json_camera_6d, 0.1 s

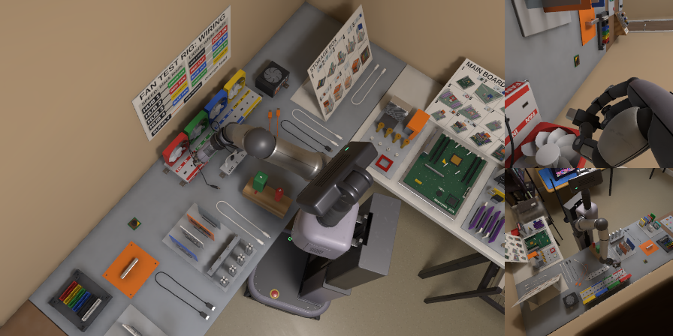R -207 -45 1593, -54 1 84, -55 75 -36, 2, tips 13 33 89, 15 56 93, 6 38 53, -8 36 46. Base. Camera 2443, 5 -36 -93
{"arm": {"position": [-0.207, -0.045, 1.593], "rotation": [0.637, 0.659, 0.400, -0.553, 0.752, -0.358], "gripper": 0.002, "thumb": [0.013, 0.033, 0.089], "index": [0.015, 0.056, 0.093], "middle": [0.006, 0.038, 0.053], "ring": [-0.008, 0.036, 0.046]}, "base": [0.000, 0.000, 0.000]}

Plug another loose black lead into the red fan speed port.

{"arm": {"position": [-0.259, -0.023, 1.631], "rotation": [0.481, 0.673, 0.562, -0.584, 0.724, -0.367], "gripper": 0.000, "thumb": [0.020, 0.059, 0.064], "index": [0.024, 0.020, 0.060], "middle": [0.006, 0.038, 0.053], "ring": [-0.008, 0.036, 0.046]}, "base": [0.000, 0.000, 0.000]}
